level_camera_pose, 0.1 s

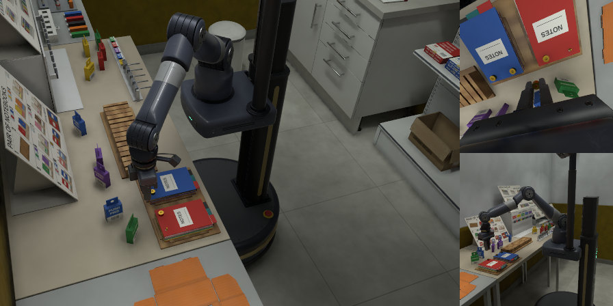R -166 1081 974, 0 100 2, 32 2 -95, 14. Base. Camera 1182, 5 68 73, 100 -7 0
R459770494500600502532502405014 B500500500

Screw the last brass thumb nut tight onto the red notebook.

R466773487500600501563501423000
